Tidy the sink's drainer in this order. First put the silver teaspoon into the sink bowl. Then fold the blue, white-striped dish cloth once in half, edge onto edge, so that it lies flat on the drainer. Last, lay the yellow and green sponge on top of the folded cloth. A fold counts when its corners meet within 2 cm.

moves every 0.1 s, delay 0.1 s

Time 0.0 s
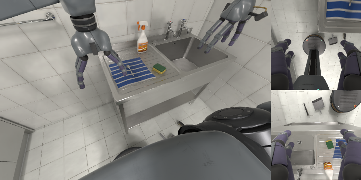C552 R605561376500600500409500458151t522413676i522587676m478587676r478413676e625501272 L467569327500600500591500542151t522588676i522412676m478412676r478588676e382520265

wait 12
R501502499
R501503499500501501500
R502504499500502502500e504506499
R502505498500502502500e505508499
R502507498500502502500e505508498
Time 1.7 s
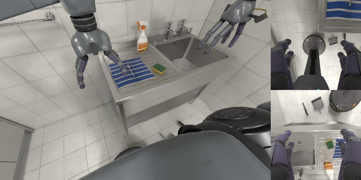C552 R606563376498600500408498460151t522413676i522587676m478587676r478413676e626503271 L467569327500600500591500542151t522588676i522412676m478412676r478588676e382520266

R502508498500502502500e506509498
R502509497499502502500e506510499
R501510497499502503500e506511499
R501512498499503503500e507513499
R500512498500503504500e508514499
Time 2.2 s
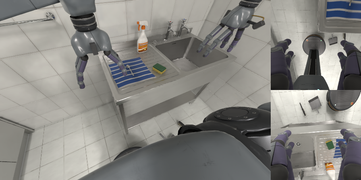C552 R606567374493600499407494464151t522413676i522587676m478587676r478413676e629508270 L467569327500600500591500542151t522588676i522412676m478412676r478588676e382520265

R499514498500502504500e508515499
R498515498499502504500e507516500
R496516498499503504500e507518502
R494516499499503504500e507518502
R492517500499502504500e507519503
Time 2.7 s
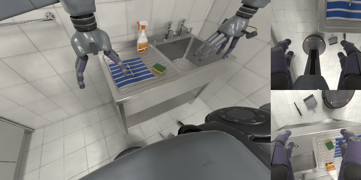C552 R605576373486599499406486469151t522413676i522587676m478587676r478413676e633516270 L467569327500600500591500542151t522588676i522412676m478412676r478588676e382520265

R490517500499501504500e507521504
R488517500498501505500e506521505
R486517501498502505500e505520506
R484518502499501504500e505522506
R481517503499500504500e504522509
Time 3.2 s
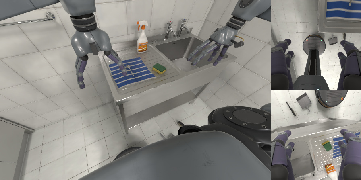C552 R598585374477597497407477472151t522413676i522587676m478587676r478413676e637527272 L467569327500600500591500542151t522588676i522412676m478412676r478588676e382520265

R478515503498500504500e503520509
R477515503498500503500e502519510
R475514503499499503500e501520511
R473512504499499503500e500518512
R472510504499499502500e498516516
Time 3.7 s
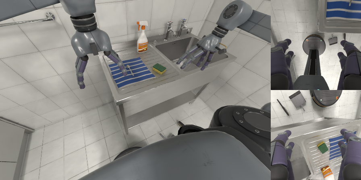C552 R586594375471595494409470472151t522413676i522587676m478587676r478413676e638539278 L467569327500600500591500542151t522588676i522412676m478412676r478588676e382520265

R471509504499498502500e498517516
R470508504499498502500e497516517
R469506505500498501500e496513518
R469505505500497501500e495508518
R470504505500497501500e494506519
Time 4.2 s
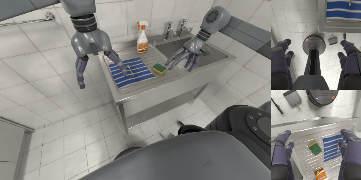C552 R569598378468594491411467470151t522413676i522587676m478587676r478413676e636547287 L467569327500600500591500542151t522588676i522412676m478412676r478588676e382520265

R471504505499497500500e493507520 Le500500500
R471502505500497500500e492505521
R472500506500497500500e491501520
R474501505500498499500e490500520
R475499506500497498500
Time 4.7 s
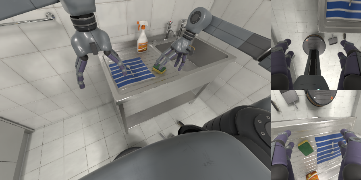C552 R553599381469594488412467465151t522413676i522587676m478587676r478413676e632550299 L467569327500600500591500542151t522588676i522412676m478412676r478588676e382520265

R477499506500497498500
R479498506500498498500e489495518
R481497506501498497500e490490516 Le499498499
R483496505501498496500e489488514
R483494506502498495500e488486515
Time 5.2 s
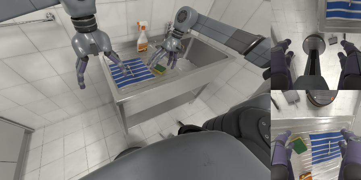C552 R543600383474596487413471461151t522413676i522587676m478587676r478413676e626549309 L467570327500600500591500542151t522588676i522412676m478412676r478588676e382520265

R483492508502498495500e487482516
R486492508502499494500e488482514
R490493507503500495500e490483510
R494494506503500495500
R496492506502500495500
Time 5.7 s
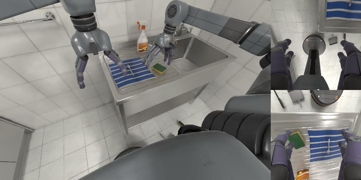C552 R536596387483598491411481459151t522413676i522587676m478587676r478413676e620540316 L467569327500600500591500542151t522588676i522412676m478412676r478588676e382520265

R497493506502500496500e491485507
R497493506503500496500e493484504
R498492506503501496500e493487504
R500493505502501496500e494488503
R502493505502501496500e494488503
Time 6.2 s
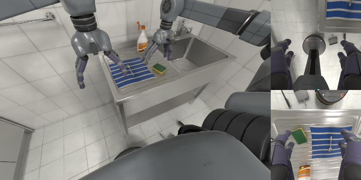C552 R535592391491599495410490459151t522413676i522587676m478587676r478413676e616533319 L467569327500600500591500542151t522588676i522412676m478412676r478588676e382520266

R502494505502501496500e495489502
R501494504502501497500e495489501
R501494504502501497500
R502494503502501497500
R502496502
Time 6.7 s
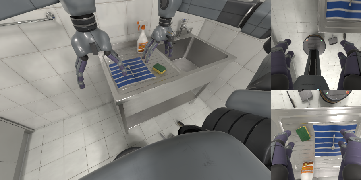C552 R536589394498600498408497460151t522413676i522587676m478587676r478413676e613527320 L467569327500600500591500542151t522588676i522412676m478412676r478588676e382520265

R502497502501500499500e498492499
R502497502501500498500e498492499
hold
R500499500
hold
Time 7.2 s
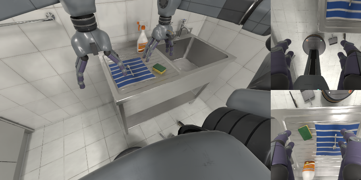C552 R537587395500600500408500460151t522413676i522587676m478587676r478413676e612524320 L467569327500600500591500542151t522588676i522412676m478412676r478588676e382520266

R500500500
hold
hold
R495502501t500507500i500493500m500493500r500507500
R489505503t500512500i500488500m500488500r500512500e494501506
R481510505500501500500t500511500i500489500m500489500r500511500e489504512
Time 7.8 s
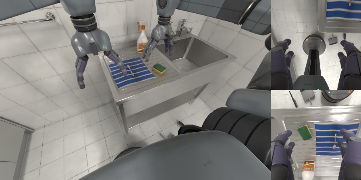C552 R536588395500600500408500460147t522417676i522583676m478583676r478417676e612524321 L467569327500600500591500542151t522588676i522412676m478412676r478588676e382520266

R473515507t500508500i500489500m500489500r500511500e484506517
R466518510t500506500i500489500m500489500r500511500e478509522
R461520511t500505500i500489500m500489500r500511500
R459522511t500506500i500489500m500489500r500511500
R460521510t500507500i500489500m500489500r500511500
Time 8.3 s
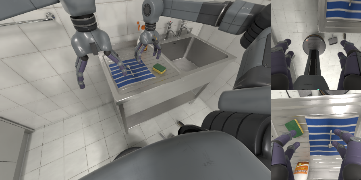C552 R518597400501600499408500461115t522430676i522565676m478565676r478435676e601527330 L467569327500600500591500542151t522588676i522412676m478412676r478588676e382520265

R462521509501501501500t500508500i500489500m500489500r500511500
R465522509t500508500i500489500m500489500r500511500
R469523509t500509500i500489499m500489499r500511499
R473523508t500509499i500489493m500489493r500511493
R477522506t500509500i500488487m500488487r500512487
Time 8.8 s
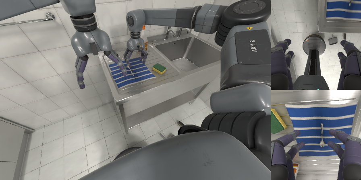C552 R499610405500600499407500462085t522443676i522548676m478548676r478452676e583528340 L467569327500600500591500542151t522588676i522412676m478412676r478588676e382520265

R482519505t500509500i500487482m500487482r500513482
R488512504t500512492i500489486m500489486r500511486
R493507502t500512487i500490492m500490492r500510492
R497503500t500512483i500491498m500491498r500509498
R499501500t500511487i500488500m500488500r500512500
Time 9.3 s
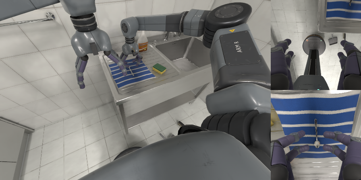C552 R492618407500600500407500462048t522461666i522529656m478529656r478471656e575531344 L467569327500600500591500542151t522588676i522412676m478412676r478588676e382520265

Rt500509493i500495500m500495500r500505500
Rt500507498i500495500m500495500r500505500
Rt500505500i500497500m500497500r500503500
Rt500505500
Rt500507500
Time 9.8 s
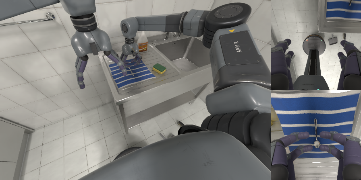C552 R492618407500600500407500462026t522474656i522519656m478519656r478481656e575531344 L467569327500600500591500542151t522588676i522412676m478412676r478588676e382520265

hold
R500500499t500501499
R500505499t500501498i500496498m500496498r500504498e499498500
R500512499500499500500t500502500i500499500m500499500r500501500
R499521499500498500500t500502500i500497499m500497499r500503499
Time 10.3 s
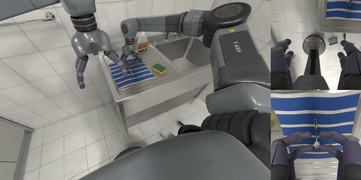C552 R492619407500600500408500462018t522480655i522517655m478517655r478483655e574531344 L467569327500600500591500542151t522588676i522412676m478412676r478588676e382520265

R499527499500498500500t500502501i500502501m500502501r500498501
R500527500
R500524500500499500500
R500517499
R500510500
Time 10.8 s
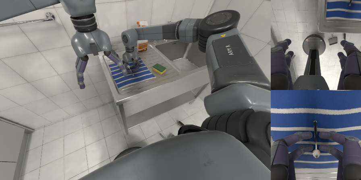C552 R491633406500600499409500459017t522482656i522518656m478518656r478482656e572536345 L467570327500600500591500542151t522588676i522412676m478412676r478588676e382520265

R500504500
hold
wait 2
R500501500
R500503500
R500504500
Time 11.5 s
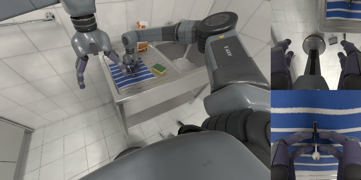C552 R491635407500600500409500459017t522482656i522518656m478518656r478482656e572537346 L467570327500600500591500542151t522588676i522412676m478412676r478588676e382520265

R500504500
R500500500
hold
hold
hold
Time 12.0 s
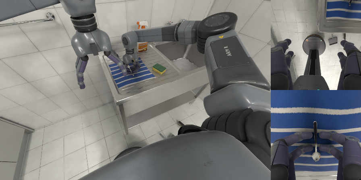C552 R491635407500600500409500459017t522482656i522518656m478518656r478482656e572537346 L467570327500600500591500542151t522588676i522412676m478412676r478588676e382520265

hold
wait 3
R500499500t500504500i500496500m500496500r500504500
Rt500505500i500495500m500495500r500505500
Rt500505500i500495500m500495500r500505500
Rt500504500i500495500m500495500r500505500
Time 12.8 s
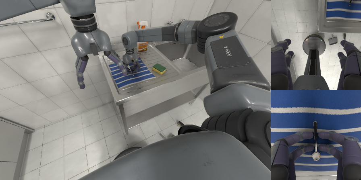C552 R491635407500600500409500459011t522485656i522515656m478515656r478485656e572537346 L467570327500600500591500542151t522588676i522412676m478412676r478588676e382520265

Rt500503500i500495500m500495500r500505500
Rt500503500i500495500m500495500r500505500
Rt500499499i500499499m500499499r500501499
Rt500502498i500496497m500496497r500504497
R500500499t500503498i500494497m500494497r500506497
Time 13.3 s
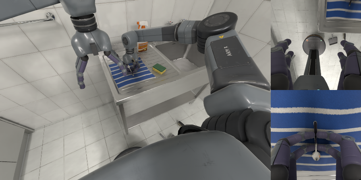C552 R491635407500600500409500459003t522489656i522511657m478511657r478489657e572537346 L467570327500600500591500542151t522588676i522412676m478412676r478588676e382520266

R500497499m500494497r500506497
R500493500
R500488500
R500483500
R500476500
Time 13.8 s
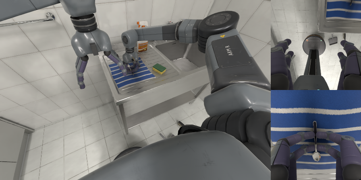C552 R491632406500600500409500459002t522489656i522510656m478510656r478490656e573536345 L467570327500600500591500542151t522588676i522412676m478412676r478588676e382520265

R500472500
R500474499
R500479499
R500489500
hold
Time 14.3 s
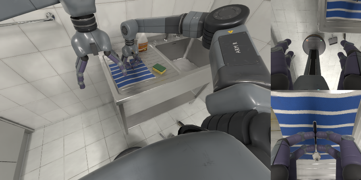C552 R491619406500600500409500459002t522489656i522510656m478510656r478490656e575532344 L467570327500600500591500542151t522588676i522412676m478412676r478588676e382520266

R500500500
hold
R500499500
R504498501501499500500
R510498503501498499500
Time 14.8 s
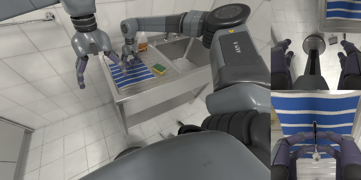C552 R492618407500600500409500459002t522489656i522510656m478510656r478490656e574531344 L467570327500600500591500542151t522588676i522412676m478412676r478588676e382520265

R520497506500497499500
R530495508500496498500
R539493511500495498500
R546492513500494497500e522497491
R551491515500493497500e522496490
